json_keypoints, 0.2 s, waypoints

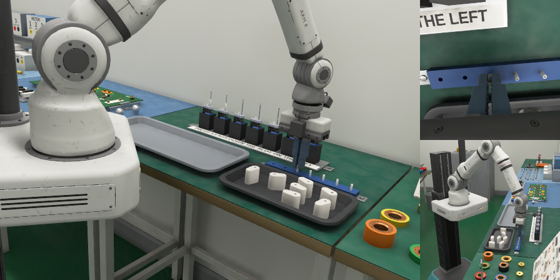R 575 96 837, -1 0 -100, 58 -81 0, 4. Base. Camera 97 -739 1212, 27 90 -33, 96 -26 7
{"arm": {"points": [575.8, 96.7, 957.4, 568.1, 105.9, 837.4, 582.0, 86.5, 837.4]}, "base": [0.0, 0.0, 0.000]}

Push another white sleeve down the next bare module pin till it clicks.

{"arm": {"points": [574.7, 100.0, 992.8, 568.2, 107.6, 872.8, 579.9, 91.3, 872.8]}}
